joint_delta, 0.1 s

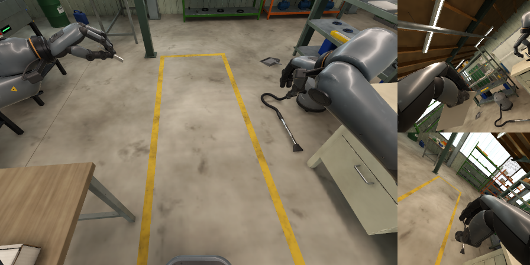R joints 21 60 -8 132 40 -84 45, 563 -266 1150, 21 0 -98, 98 -1 21, 26, tips 17 26 124, 25 68 124, 6 69 124, -15 69 121. L joints 48 89 -58 91 14 42 74, 638 267 1222, 44 -63 -64, -36 53 -77, 0, tips 17 -43 123, 24 -55 124, 6 -53 124, -13 -51 120. Torso joints 714. Base. Head 0 50. Camera 129 1 1464, 64 0 -77, 0 -100 0

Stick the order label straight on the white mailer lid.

R499500502502500500500500t500500500i500500500m500500500r500500500 L498502502503502499499500t502482492i499514493m500508495r500502499 B536500498
